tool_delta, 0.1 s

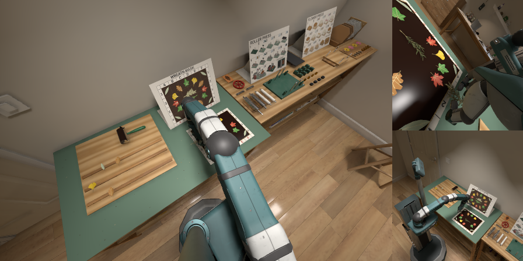R 9 745 357, -14 98 -10, 55 0 -83, 18, tips 17 23 107, 17 67 108, 7 44 68. Base. Head 58 60. Camera 788, 0 87 50, 100 0 0

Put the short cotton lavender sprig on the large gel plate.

R500500500500500500497t500501499i501496498m500500500 B556500500 E500500
